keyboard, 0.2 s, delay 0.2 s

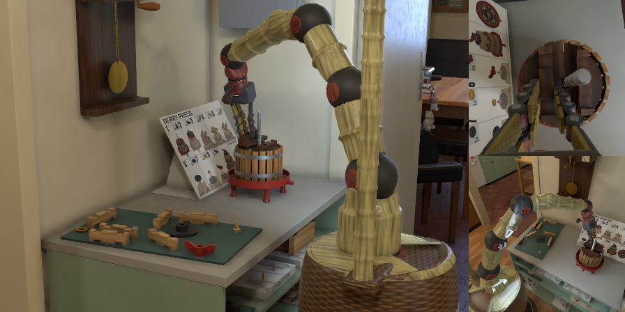R 46 496 2386, 17 94 31, 87 0 -49, 19. Base. Camera 715, 0 24 97, 100 0 0

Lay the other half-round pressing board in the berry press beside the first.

> d1 f5 w1 x19
